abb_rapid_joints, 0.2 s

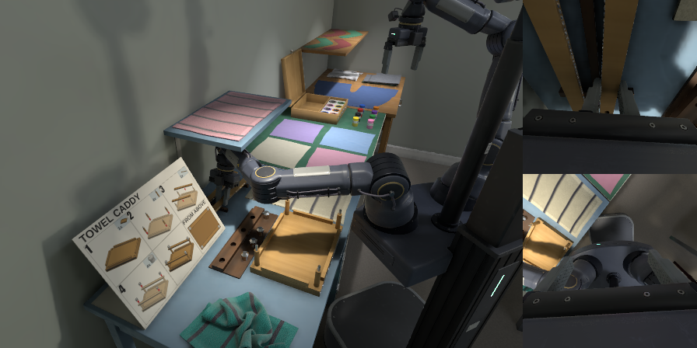R joints -38 20 24 65 -19 114 57, 309 -5 517, 0 0 -100, 0 -100 0, 110. L joints 63 79 82 59 -111 98 -56, 476 581 22, -20 23 -95, -77 -63 1, 23. Torso joints 502. Base. Camera -512 814 794, 78 -32 -54, -38 -93 0
T_ROB_R: MoveAbsJ [-37.8,19.5,23.6,65.5,-18.7,113.6,56.5], vmax, fine, tool0;
T_ROB_R: g_MoveTo 110.0;
T_ROB_L: MoveAbsJ [63.4,79.2,82.3,58.7,-111.3,97.9,-56.2], vmax, fine, tool0;
T_ROB_L: g_MoveTo 22.8;
Set_torso [502.1];
Set_base [0.0,0.0,0.0];

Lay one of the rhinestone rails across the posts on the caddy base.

T_ROB_L: MoveAbsJ [64.5,78.4,82.5,61.4,-111.4,97.6,-54.5], vmax, fine, tool0;
T_ROB_L: g_MoveTo 0.3;
